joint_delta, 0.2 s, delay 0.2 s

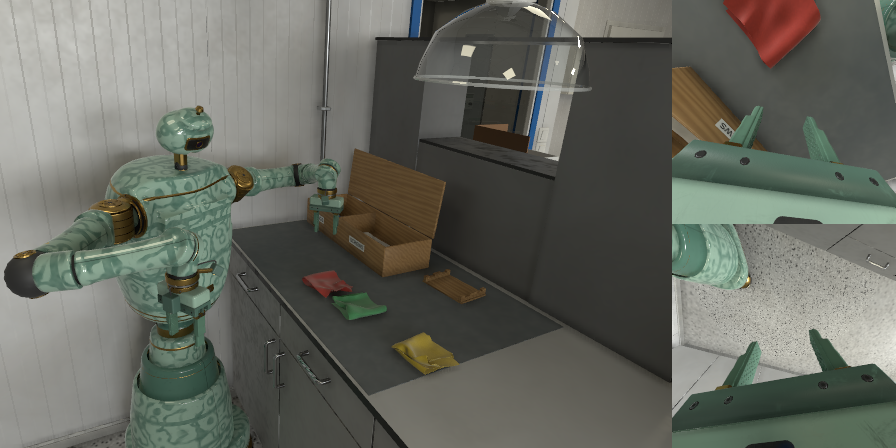R joints 96 69 -78 115 -129 124 -87, 425 -342 1040, -1 0 -100, 100 -1 -1, 68. L joints 52 83 -29 126 -134 133 -85, 354 388 1048, 1 0 -100, -97 -22 -1, 57. Torso joints 318. Base. Camera 1125 -976 1644, -44 83 -34, 87 49 5

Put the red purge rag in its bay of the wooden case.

L558415422504436525367500 B500500500
